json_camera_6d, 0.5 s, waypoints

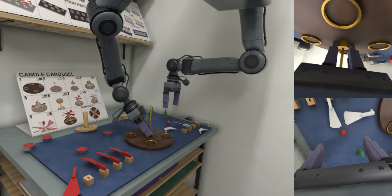R 129 34 1035, -7 98 19, -63 10 -77, 94. L 9 150 845, 58 80 11, 7 -19 98, 27. Base. Camera 1203, 7 -98 -19
{"right": {"position": [0.129, 0.034, 1.035], "rotation": [0.773, 0.177, -0.609, -0.630, 0.103, -0.770], "gripper": 0.094}, "left": {"position": [0.009, 0.150, 0.845], "rotation": [-0.809, 0.564, 0.165, 0.070, -0.185, 0.980], "gripper": 0.027}, "base": [0.000, 0.000, 0.000]}

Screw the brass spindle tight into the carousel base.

{"right": {"position": [0.129, 0.034, 1.035], "rotation": [0.773, 0.177, -0.609, -0.630, 0.103, -0.770], "gripper": 0.094}, "left": {"position": [0.009, 0.154, 0.846], "rotation": [-0.799, 0.548, 0.249, 0.181, -0.176, 0.968], "gripper": 0.001}, "base": [0.000, 0.000, 0.000]}
